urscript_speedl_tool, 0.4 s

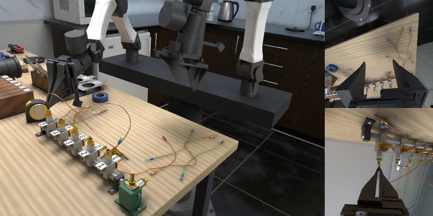R -289 315 656, -27 20 -94, 96 0 -28, 5. L 90 269 757, -18 97 -13, 57 0 -82, 75. Camera 419, 3 43 90, 100 -6 0

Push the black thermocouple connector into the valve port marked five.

speedl(in_tool([0.000, -0.004, 0.001, 0.02, -0.01, 0.00]), a=5) # right
rq_move(255) # right
speedl(in_tool([0.000, 0.000, 0.000, 0.00, 0.00, 0.00]), a=5) # left
rq_move(0) # left
